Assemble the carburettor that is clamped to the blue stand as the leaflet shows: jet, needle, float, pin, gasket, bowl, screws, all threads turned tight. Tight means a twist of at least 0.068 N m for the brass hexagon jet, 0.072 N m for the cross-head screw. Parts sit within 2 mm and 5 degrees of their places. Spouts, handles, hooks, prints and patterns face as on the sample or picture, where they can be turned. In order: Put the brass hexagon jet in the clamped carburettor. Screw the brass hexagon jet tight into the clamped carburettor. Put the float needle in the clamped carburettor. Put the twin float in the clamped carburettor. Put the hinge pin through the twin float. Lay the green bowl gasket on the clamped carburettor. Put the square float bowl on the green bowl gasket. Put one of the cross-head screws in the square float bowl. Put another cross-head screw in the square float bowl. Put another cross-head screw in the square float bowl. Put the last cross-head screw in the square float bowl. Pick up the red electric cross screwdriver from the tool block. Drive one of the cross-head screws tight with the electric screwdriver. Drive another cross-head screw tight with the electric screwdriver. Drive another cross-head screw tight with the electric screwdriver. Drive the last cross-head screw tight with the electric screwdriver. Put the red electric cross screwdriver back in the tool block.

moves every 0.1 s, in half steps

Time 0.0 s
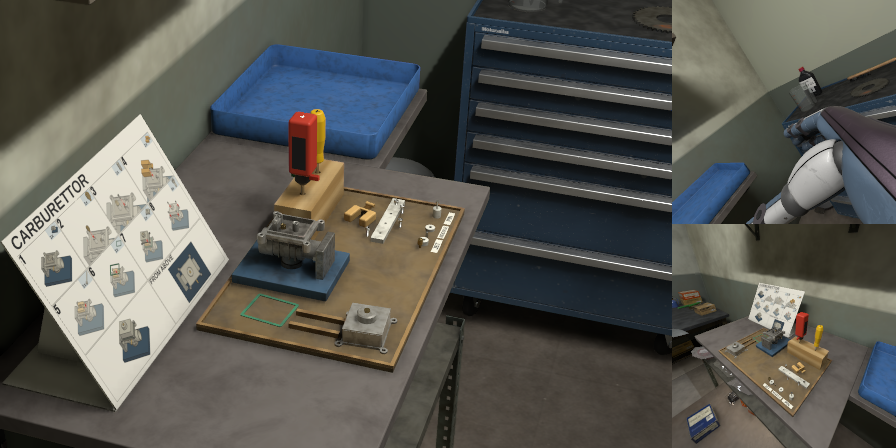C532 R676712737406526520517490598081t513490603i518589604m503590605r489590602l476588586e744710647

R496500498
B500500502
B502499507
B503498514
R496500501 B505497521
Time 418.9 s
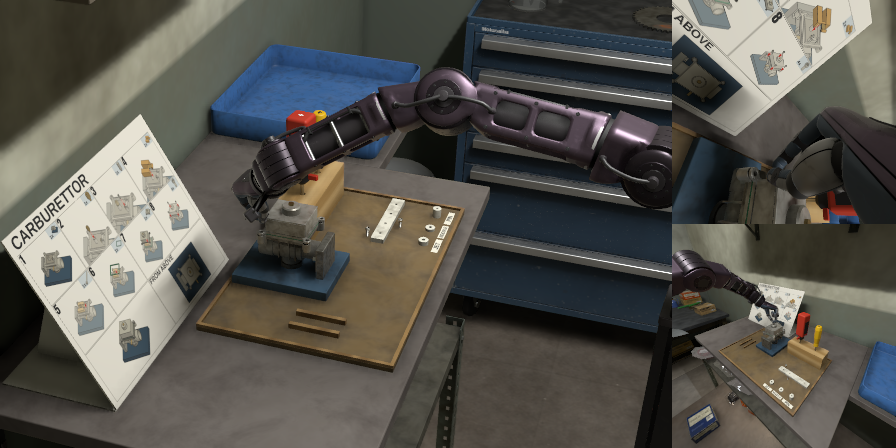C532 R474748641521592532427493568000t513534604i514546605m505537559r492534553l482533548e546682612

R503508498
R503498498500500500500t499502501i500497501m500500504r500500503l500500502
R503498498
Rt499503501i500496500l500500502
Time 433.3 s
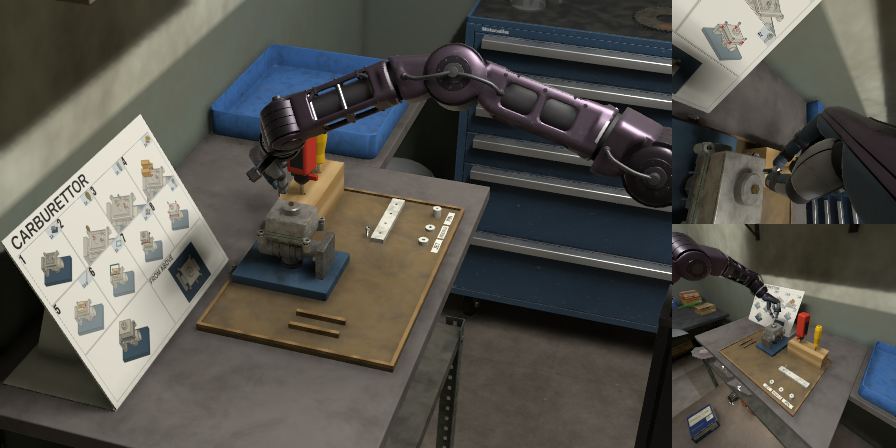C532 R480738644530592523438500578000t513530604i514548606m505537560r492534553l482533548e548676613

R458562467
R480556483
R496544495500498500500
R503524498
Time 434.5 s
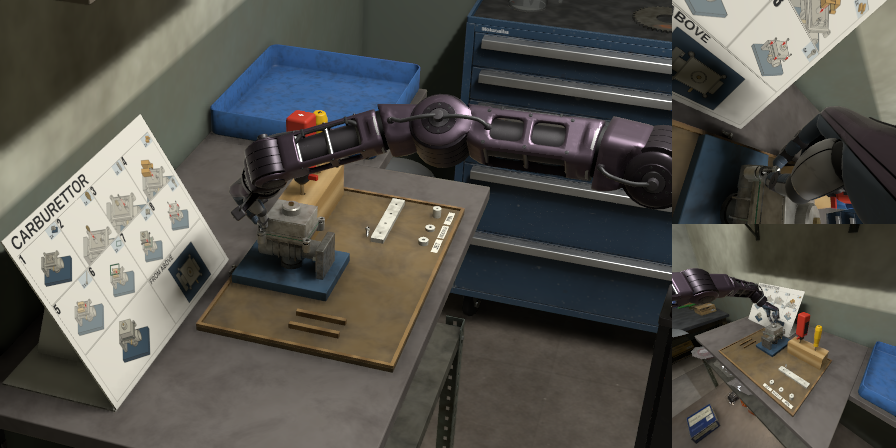C532 R474751641527593524435499576000t513530604i514548606m505537560r492534553l482533548e544692610

R507508500
R506510498
R505510496
hold
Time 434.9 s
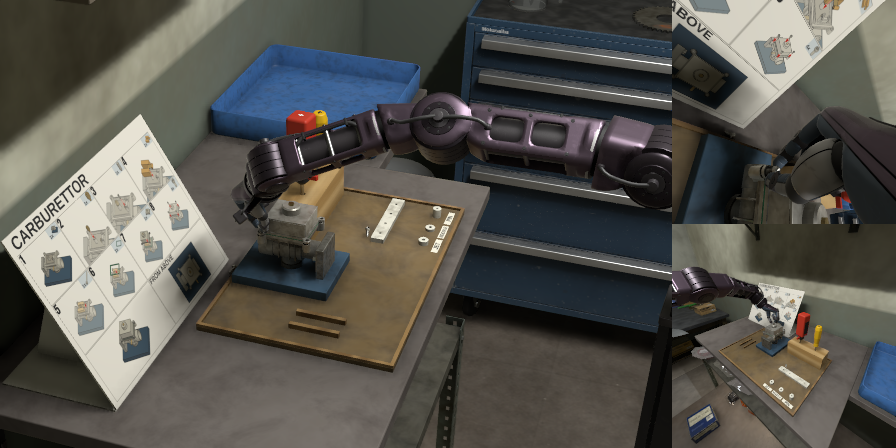C532 R474753641526593524435499576000t513530604i514548606m505537560r492534553l482533548e544692610

hold
hold
hold
hold
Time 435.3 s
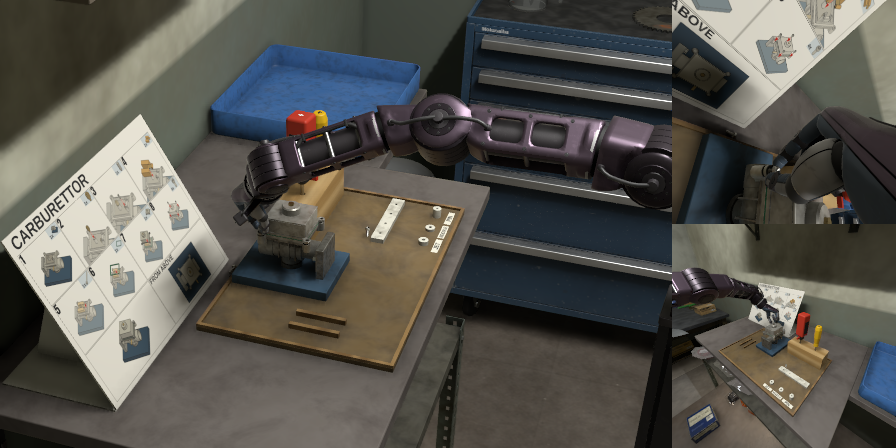C532 R474753641526593524435499576000t513530604i514548606m505537560r492534553l482533548e544693610

R507498500
R508498501
hold
hold
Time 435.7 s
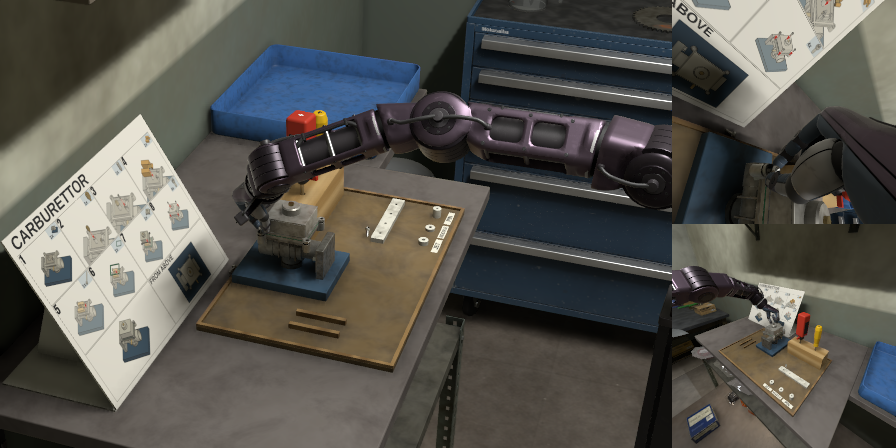C532 R475753641526593524435499576000t513530604i514548606m505537560r492534553l482533548e544691610

hold
hold
R503500498
hold
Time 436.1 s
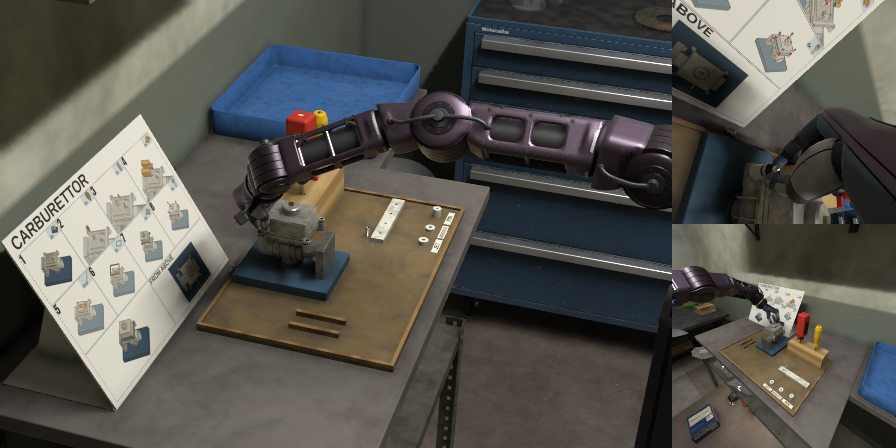C532 R474753641526593524435499576000t513530604i514548606m505537560r492534553l482533548e544692610

R505502496
hold
hold
hold
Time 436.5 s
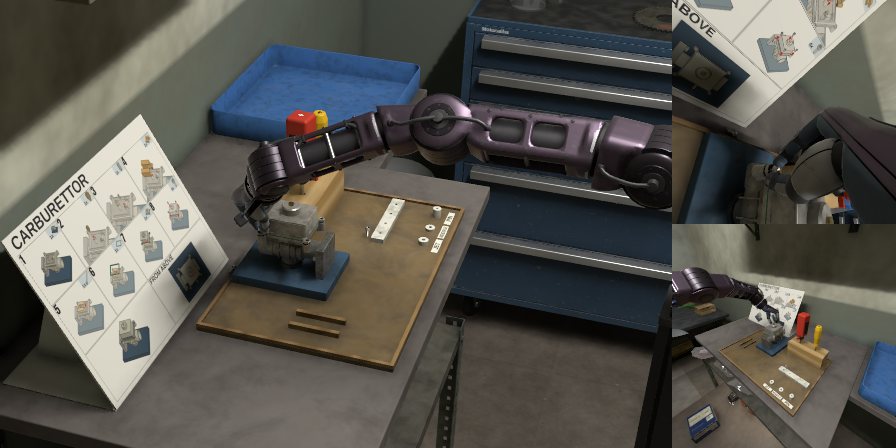C532 R474754641526593524435499576000t513530604i514549606m505537560r492534553l482533548e544692610

hold
Rm500500499
Rt500501500i500499500
Rt500499500i500501500m500500501
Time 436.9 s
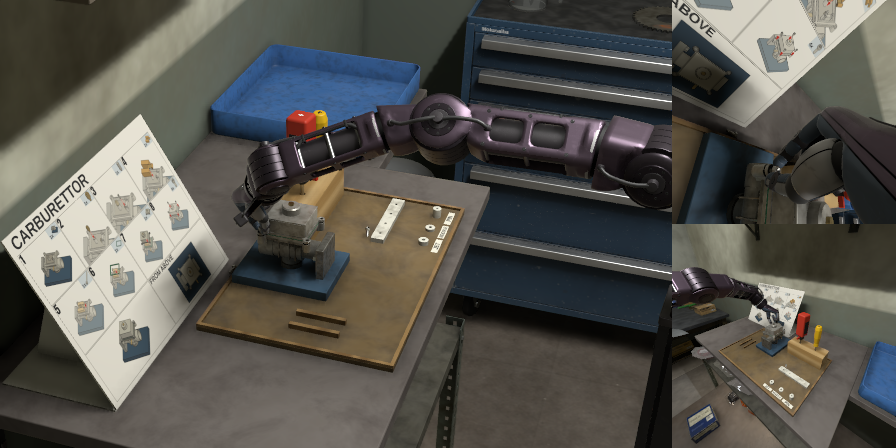C532 R474754641526593524435499576000t513530604i514549606m505537560r492534553l482533548e544692610

Rt500497500i500503500m500500501
Rt500496500i500503500
Rt500497500
Ri499502500r500500501l500500501
R504498499m500500501r500500502
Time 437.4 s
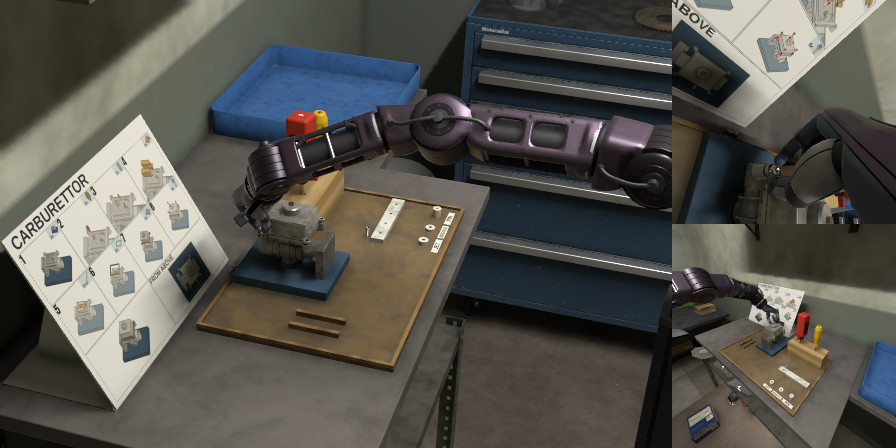C532 R474754641526593524435499576006t513526604i514552606m505537561r492534553l482533548e544692610

hold
Rm500500501l500500501
Rm500500501
Rl500499501
Rr500500501
hold
R506488498
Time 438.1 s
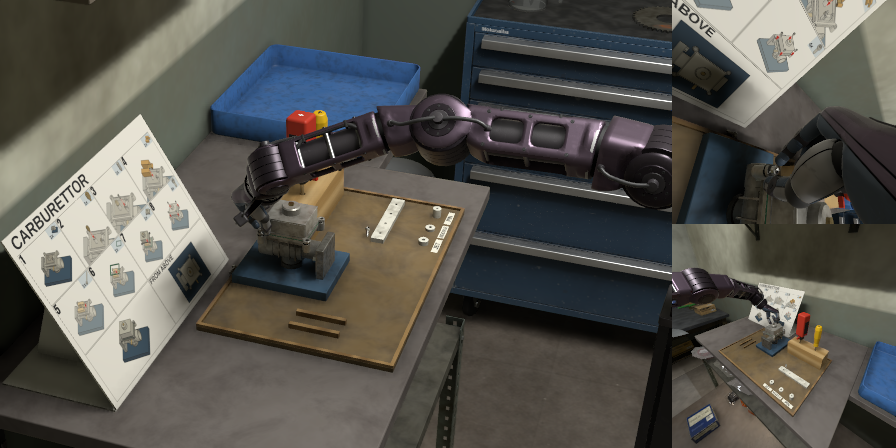C532 R474754641526593524435499576006t513526604i513553606m506537562r492534555l482532550e544693610

R506472498
R508454501500502500500
R516444508500506500500
R529436518500512500500
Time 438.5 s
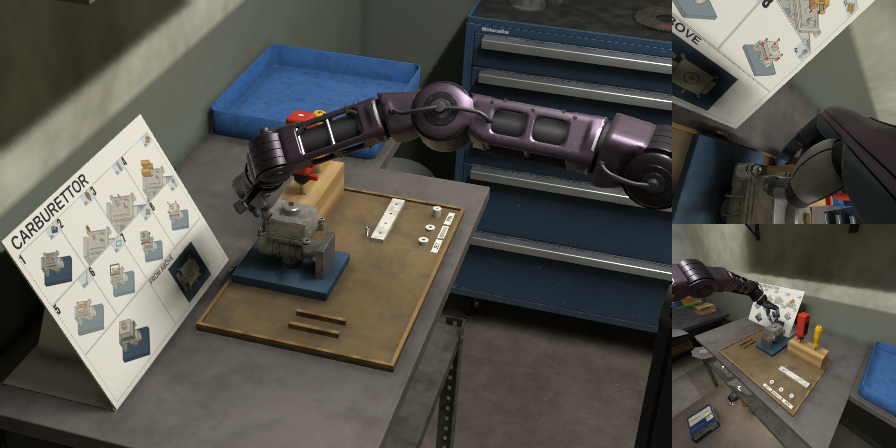C532 R475748641527593524435499576006t513526604i513553606m506537562r492534556l482532550e545686610

R544432529500518500500
R558444541498526501500
R572466553498534501500
R580486560500538500500
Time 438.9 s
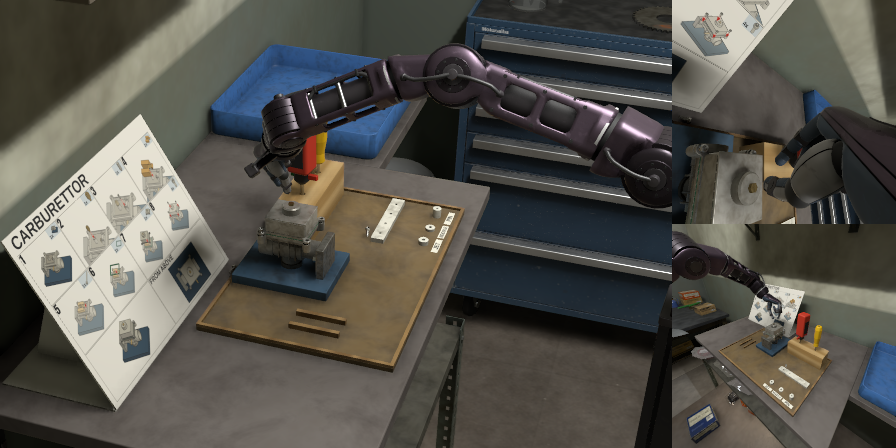C532 R485737649529594519449499586006t513526604i513553606m506537562r492534556l482532550e549672614

R584494565500540500500
R584498565500540500500
R584498565500542500500
R580504560499540498500
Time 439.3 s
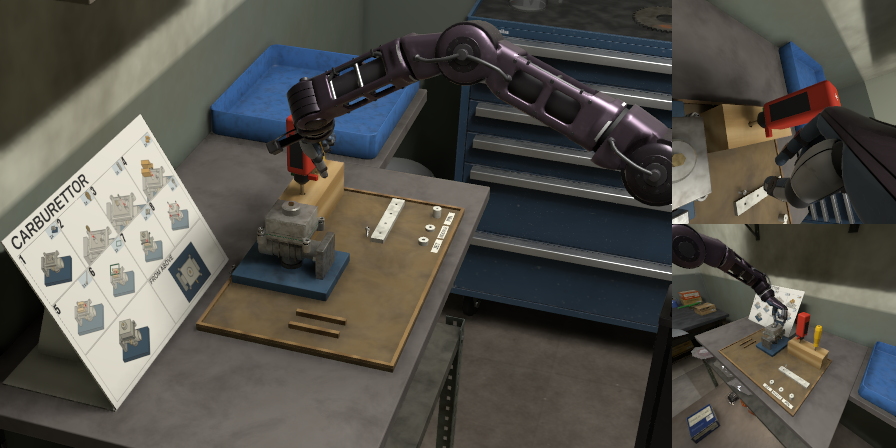C532 R501736662533594510474499596006t513526604i513553606m506537562r492534556l482532550e554665619

R575514556500536500500
R566534548500530500500
R556552541502526499500
R543572530500520497500
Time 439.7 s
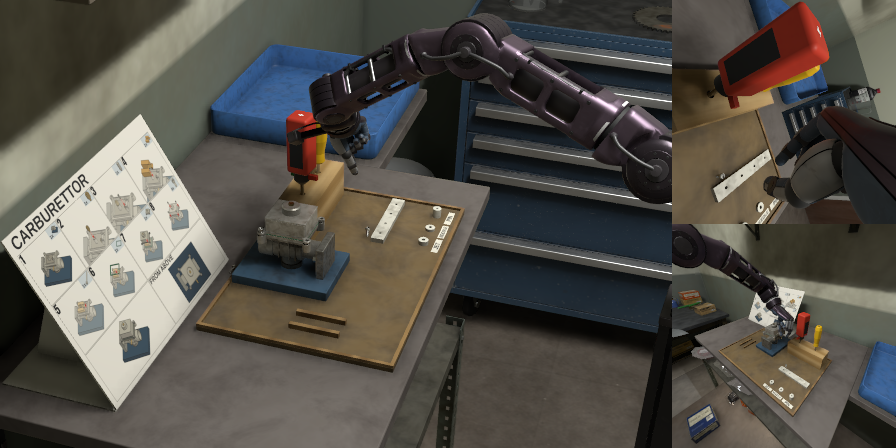C532 R514742672534594502495500600006t513526604i513553606m506537562r492534556l482532550e556666623

R531590522502516499500
R524596515500512500500
R518590511500510500500
R515572506
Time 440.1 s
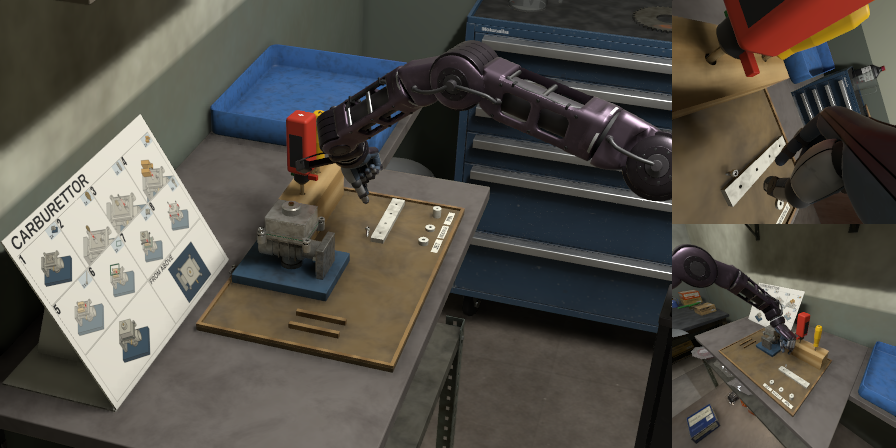C532 R519760676534594498505500600006t513526604i513553606m506537562r492534556l482532550e553679624

R511552504501504502500
R508530501
hold
R502502496
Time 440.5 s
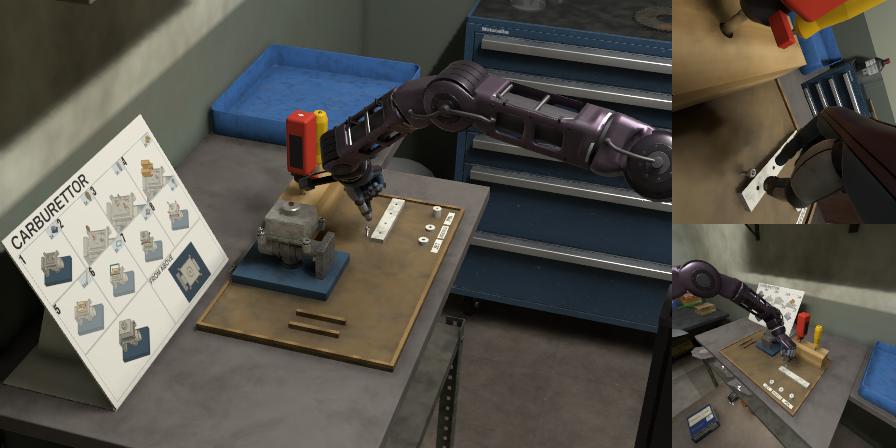C532 R521767677534594497507500600006t513526604i513553606m506537562r492534556l482532550e551685623

R502498496
hold
R502500496
R502512496502500499500
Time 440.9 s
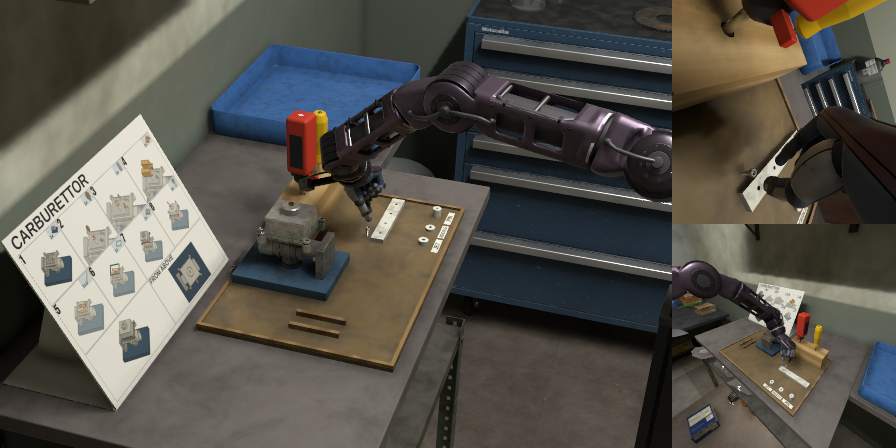C532 R520768677534594498507500600006t513526604i513553606m506537562r492534556l482532550e551685623

R501526494500500497500
R501530494
R501526494
R502518496
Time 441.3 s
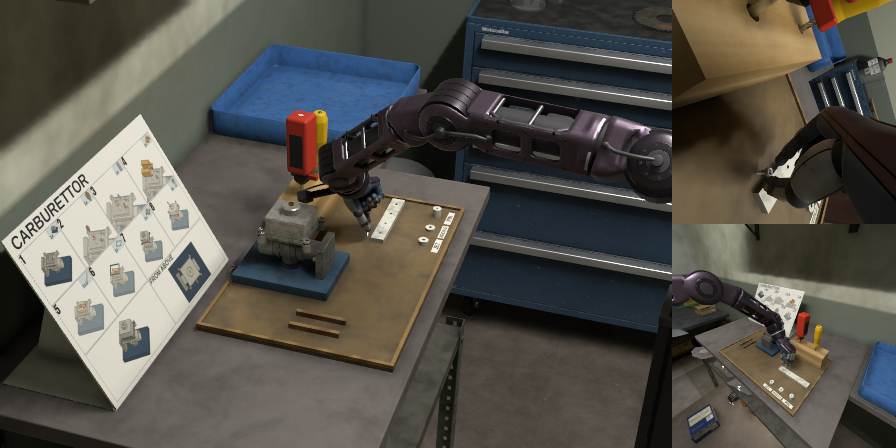C532 R520773677535594498507500600006t513526604i513553606m506537562r492534556l482532550e549692621

R502516496
hold
R504504495
hold
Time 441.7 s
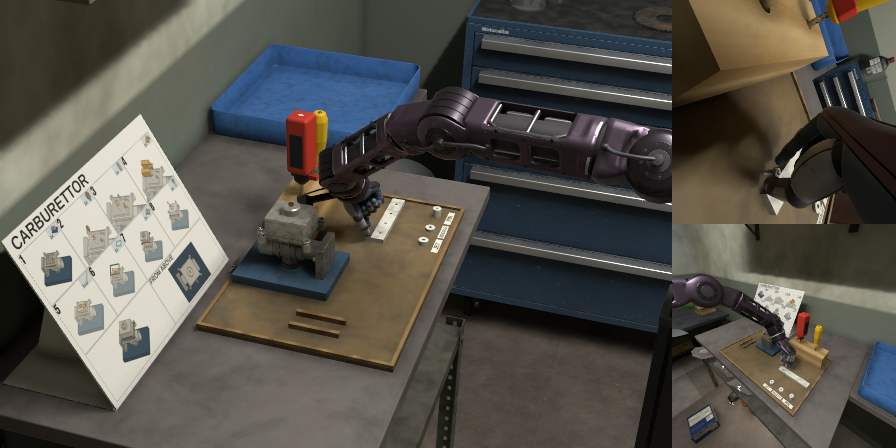C532 R520775677535594497507500600006t513526604i513553606m506537562r492534556l482532550e549695619

hold
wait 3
R500496493
hold
hold
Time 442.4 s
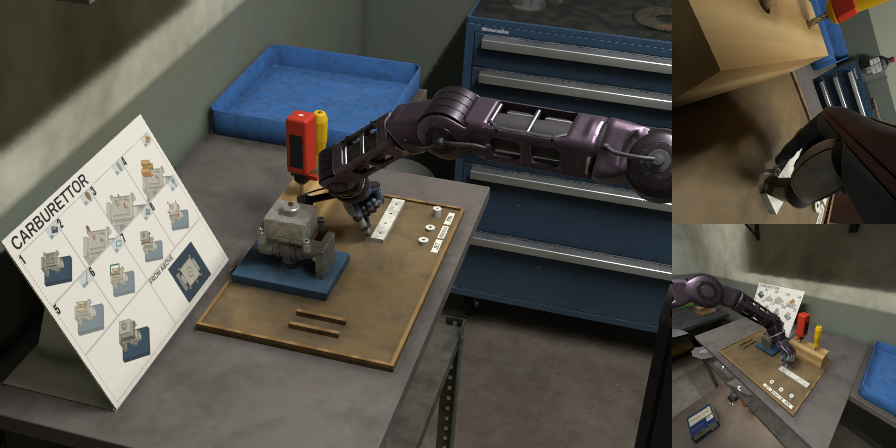C532 R520775676535594497507500600006t513526604i513553606m506537562r492534556l482532550e549694619

hold
Rt500504500i501494500
hold
Rt500504500i501493499
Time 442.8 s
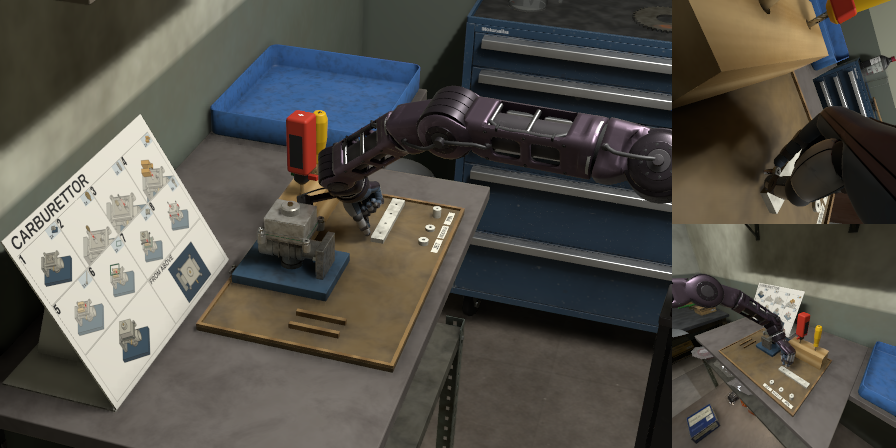C532 R520775676534594497507501600002t513528604i514549606m506537562r492534556l482532550e549694619

Rt500504500i501493499
Rt500502499i500496499r500500499
Rt500503499m500500498r500500498l501501499
hold
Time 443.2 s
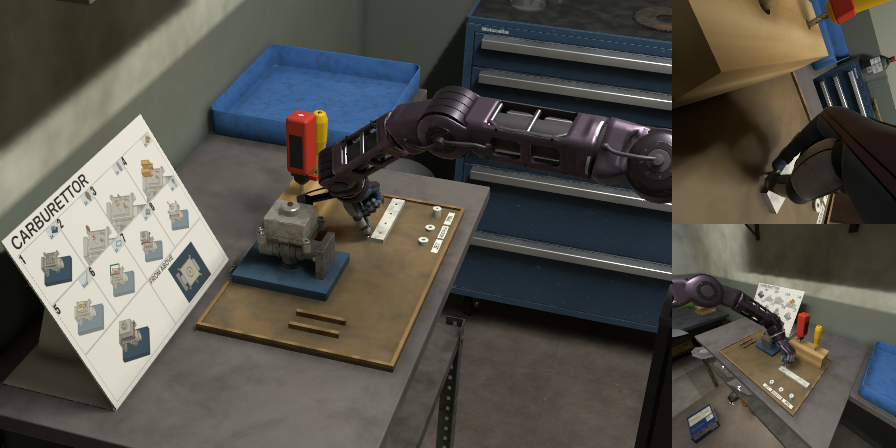C532 R520775676534594497507501600001t513528604i513546606m506537562r492534555l482533549e549694619

Rm500500498r500500498l500501498
Rm500500498
hold
hold
R502490496
